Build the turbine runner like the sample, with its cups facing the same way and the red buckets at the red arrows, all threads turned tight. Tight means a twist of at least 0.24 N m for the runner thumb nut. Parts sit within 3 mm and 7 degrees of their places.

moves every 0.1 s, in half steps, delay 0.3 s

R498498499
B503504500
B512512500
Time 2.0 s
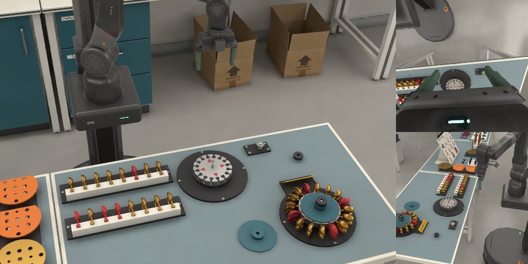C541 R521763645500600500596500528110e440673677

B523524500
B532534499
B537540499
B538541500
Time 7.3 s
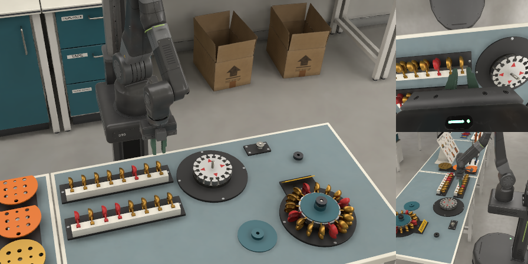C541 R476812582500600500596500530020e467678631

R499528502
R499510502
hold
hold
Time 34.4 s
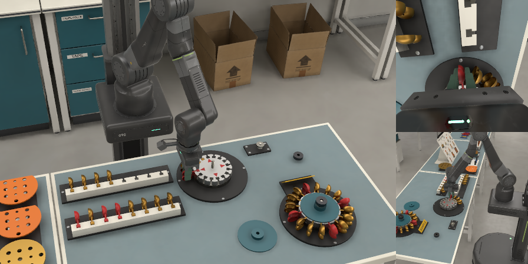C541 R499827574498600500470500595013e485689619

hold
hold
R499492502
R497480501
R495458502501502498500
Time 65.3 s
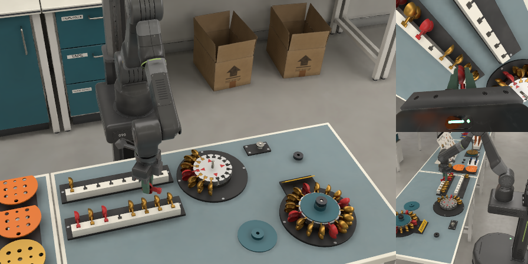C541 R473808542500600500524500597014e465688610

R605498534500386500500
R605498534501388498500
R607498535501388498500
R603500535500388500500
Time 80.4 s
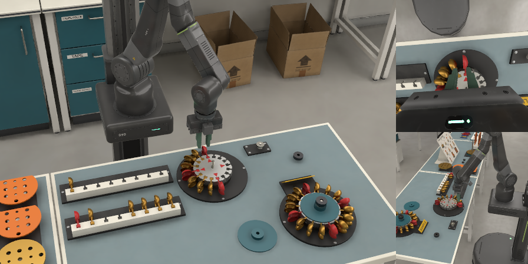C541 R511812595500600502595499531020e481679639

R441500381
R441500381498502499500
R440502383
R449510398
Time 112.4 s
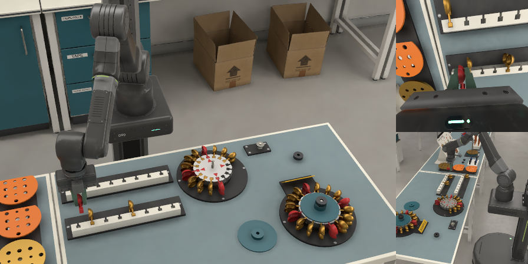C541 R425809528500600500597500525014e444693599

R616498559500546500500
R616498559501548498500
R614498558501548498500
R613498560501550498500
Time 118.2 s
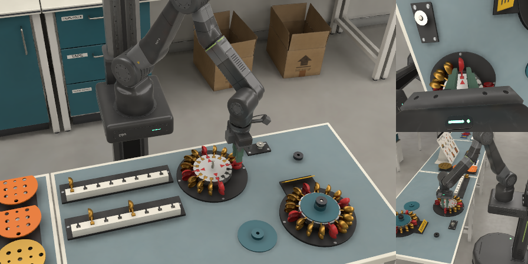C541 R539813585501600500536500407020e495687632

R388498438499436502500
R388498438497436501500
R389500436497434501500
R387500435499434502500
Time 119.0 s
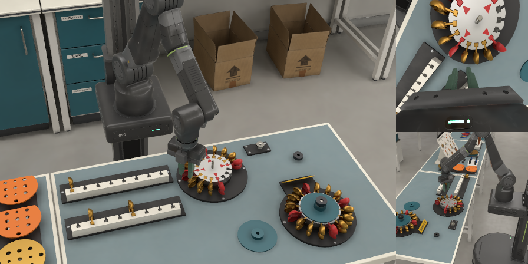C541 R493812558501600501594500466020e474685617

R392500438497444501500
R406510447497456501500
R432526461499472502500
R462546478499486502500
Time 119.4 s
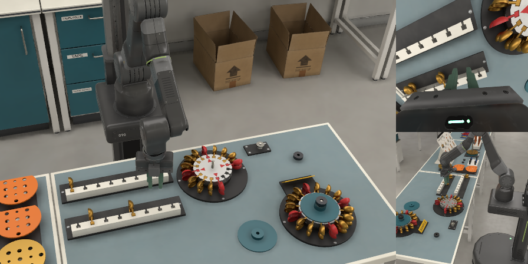C541 R469812544500600501599500512020e464688608

R486562491
R497560501
R501540503
R501518503
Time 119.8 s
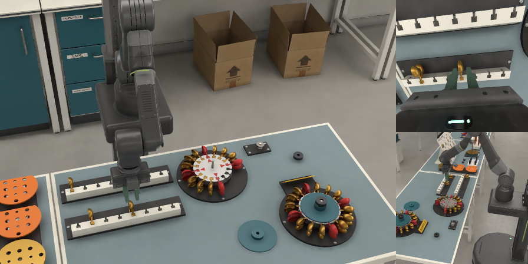C541 R457819537500600500595500530020e461694599

hold
hold
hold
hold
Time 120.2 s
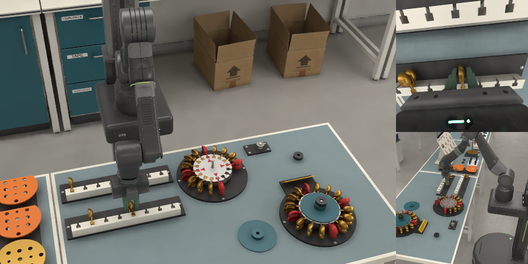C541 R457827537500600500596500530020e462697596

hold
hold
hold
R502500501500500500479
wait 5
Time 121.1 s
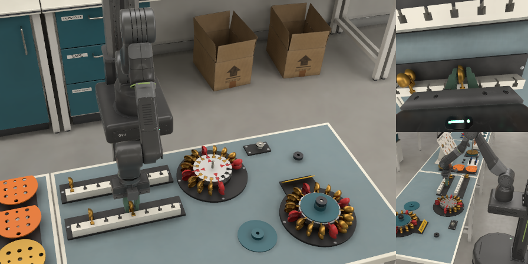C541 R457827537500600500596500530014e462697596

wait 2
R501484503
R501466503
R501436503
R503418504
R514424509500506500500
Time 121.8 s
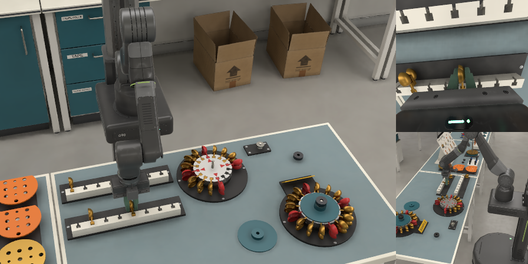C541 R457824537500600500596500529014e461695598

R530448516501516498500
R562474532501536498500
R591490546500554500500
R609498554500568500500
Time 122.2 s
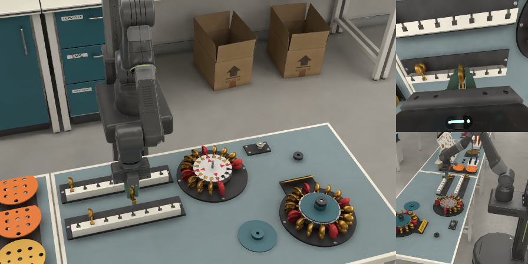C541 R460810538500600500597500524014e461689607

R612498558500576500500
R612498558501578498500
R613498556501580498500
R613498556501580498500
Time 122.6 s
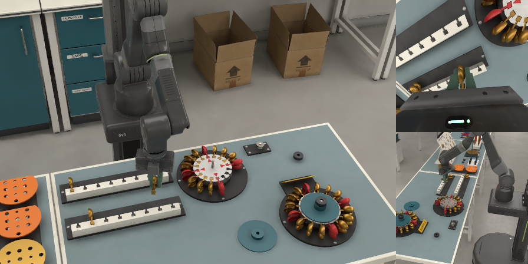C541 R482809549499600500597501478014e470686615

R613500556501580498500
R612498558501580498500
R613498556499578497500
R611498555499578497500
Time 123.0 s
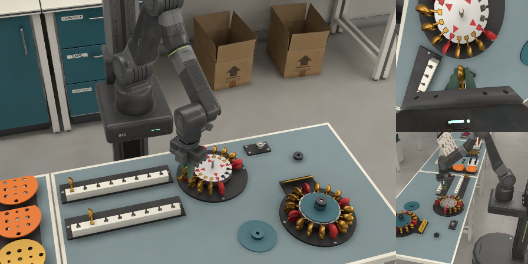C541 R506809560500600500569500428014e480685622

R609500554501578498500
R602510551501568498500
R588522544501554498500
R557540529499534497500
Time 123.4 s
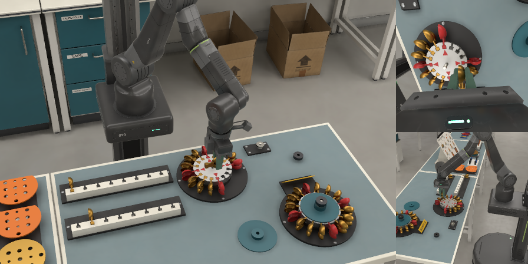C541 R530809572500600500518500402014e491687628

R524554514499516497500
R505546504
R499526502
R496510503500500500500
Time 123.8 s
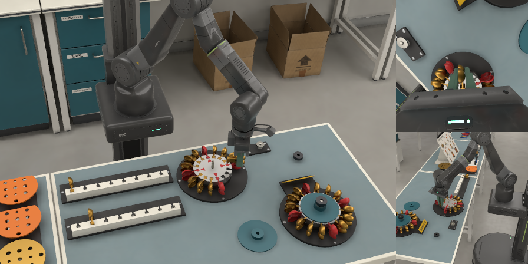C541 R544817578501600499491500400014e501692628

hold
hold
hold
hold
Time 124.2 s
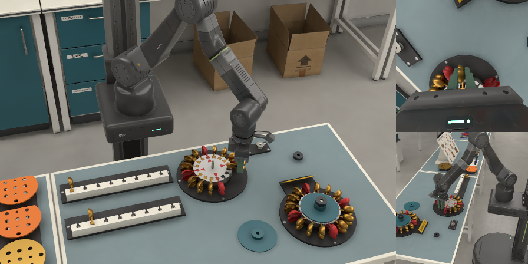C541 R544821578501600500491500400014e503694627

hold
R496498500
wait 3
R497500501
R497502501500498500500
R497506501
R497508501
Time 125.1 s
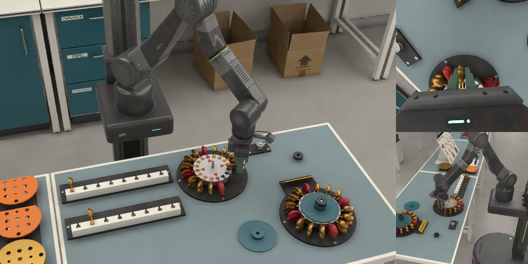C541 R544821578501600500491500400014e503694627

R497510501
R497510501
R497512501
R497514501
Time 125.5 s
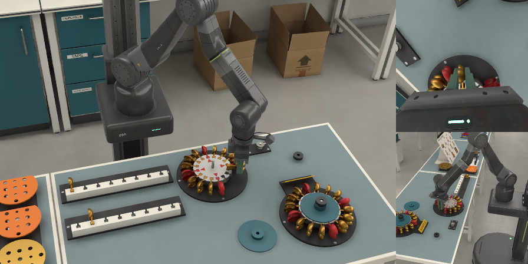C541 R544823578501600500492500400014e504695626

R497514501
R497510501
hold
hold
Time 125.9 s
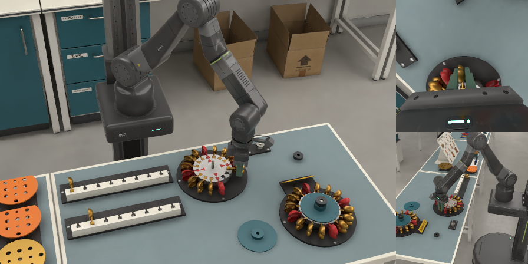C541 R544825578501600500492500400014e505696625

hold
R497498501500500500510
R497498501500500500507
hold
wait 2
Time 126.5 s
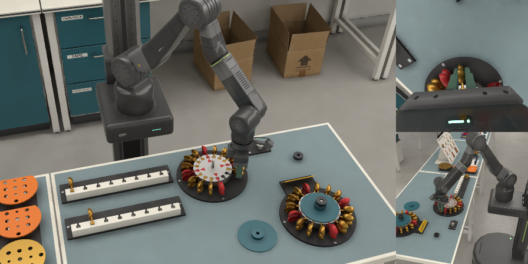C541 R544827578501600500492500400014e506697625

hold
R499492502
R499478502
R495454502
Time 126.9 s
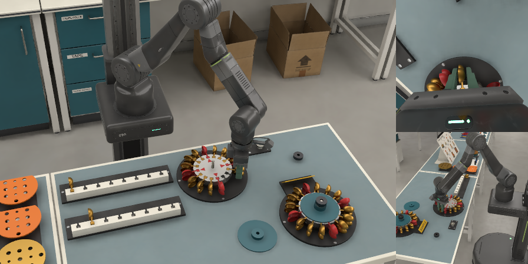C541 R544827578501600500492500400021e506697625

R488428501
R466428497500502500500
R431454492500506500500
R400480488500512500500
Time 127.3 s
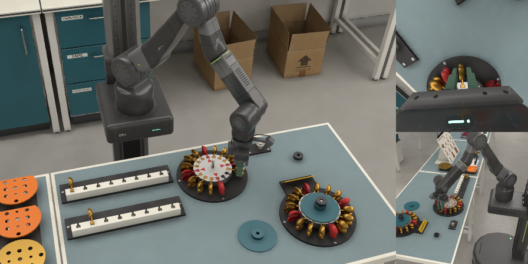C541 R543820578501600500492500400021e501692628

R381492486500518500500
R374498485500524500500
R373500484500532500500
R373500484499536502500
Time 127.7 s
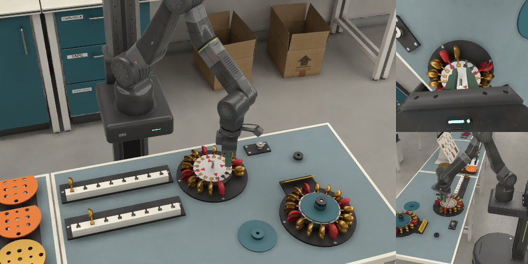C541 R527812576501600500485500401021e489685629

R373498484499538502500
R373498484501540503500
R373498484502540501500
R373498482499540502500
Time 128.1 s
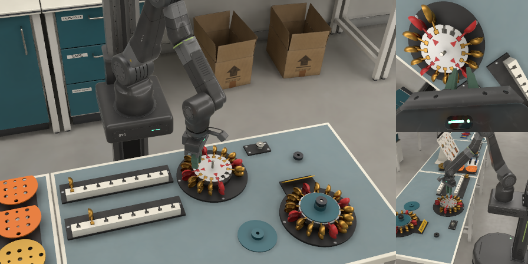C541 R500812573501600499462500407021e476681627

R373500484499542502500
R373500484499542502500
R373500484499540502500
R373498482499540502500
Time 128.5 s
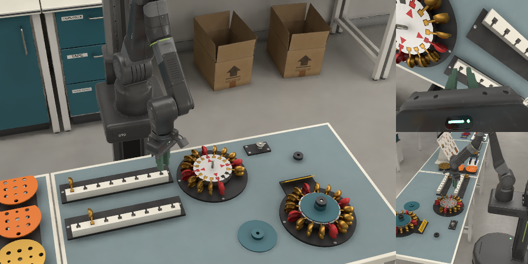C541 R473812569501600500437500422021e464680625

R373498482501540503500
R373500482501538503500
R373500482499534502500
R375500483499526502500
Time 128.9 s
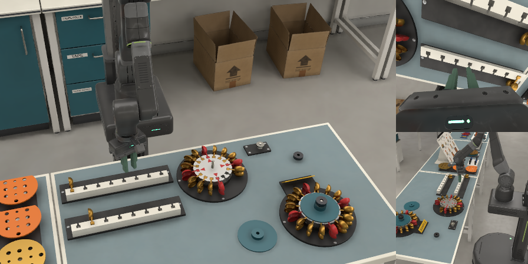C541 R450812566501600499419500442021e455680622

R375500483499520502500
R394510485502514501500
R423528490502508501500
R457548493
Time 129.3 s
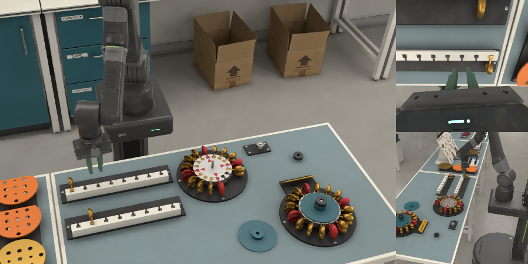C541 R420812562501600500406500465021e440682616

R482562496
R498558499499500502500
R502538501
R502518501
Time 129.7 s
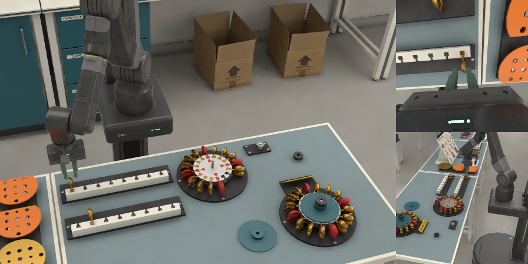C541 R405820560501600500405501470021e433688607

hold
hold
hold
R501498503
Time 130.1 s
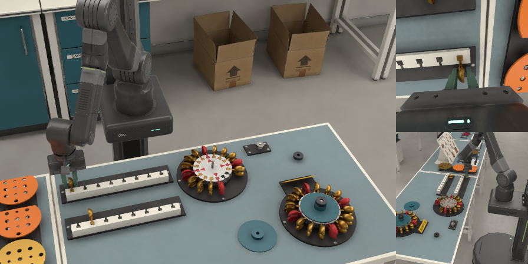C541 R405827560500600500405500470021e432691603

hold
R505498504
hold
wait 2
R501500503500500500479
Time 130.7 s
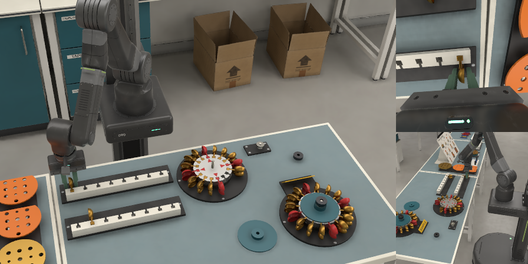C541 R405827560500600500405500470021e433691604

hold
hold
hold
hold
hold
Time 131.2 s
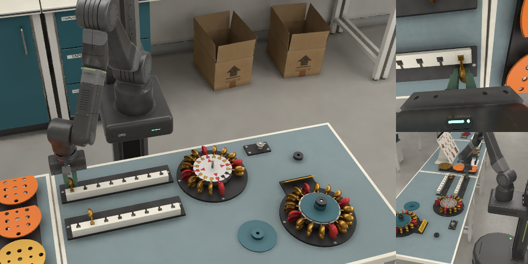C541 R405827560500600500405500470014e433691604

R502484501
R502464501
R501436503
R504418502498498499500
R516424503500486500500
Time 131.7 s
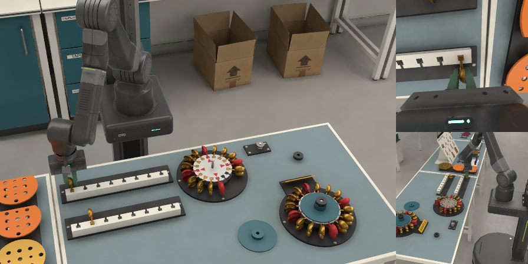C541 R406825560500600501405500470014e433690606

R535446506500470500500
R570472507500442500500
R602490509500416500500
R621498511500402500500
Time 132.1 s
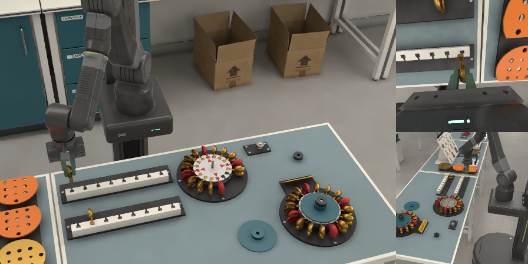C541 R408811560500600500407500463014e437683617

R625500511500398500500
R627500512500396500500
R627500512500396500500
R625498511501396498500
